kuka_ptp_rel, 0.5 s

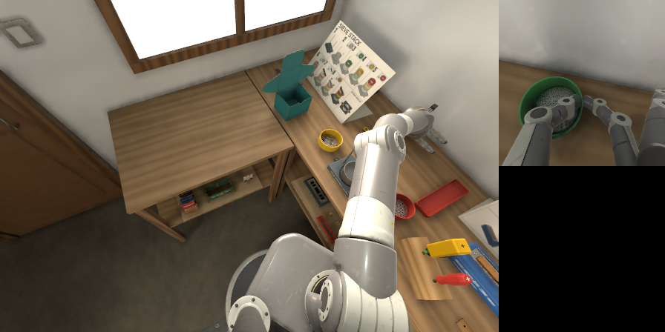R joints -13 89 -52 46 59 22 80, 963 -152 41, 64 -29 -71, -41 -91 0, 0, tips 0 -13 176, 30 123 158, 0 9 178, -30 125 157. Torso joints 844. Base. Camera -4 190 875, 41 24 -88, 51 -86 0

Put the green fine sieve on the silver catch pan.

PTP_REL {A1 -0.35, A2 -1.21, A3 0.36, A4 1.20, A5 -0.08, A6 0.14, A7 -0.82}
SET_thumb({thumb_x 0.0, thumb_y 17.0, thumb_z -9.3})
SET_index({index_x 0.0, index_y -13.2, index_z 10.5})
SET_middle({middle_x 0.0, middle_y -24.0, middle_z -16.6})
SET_ring({ring_x 0.0, ring_y -13.0, ring_z 9.7})
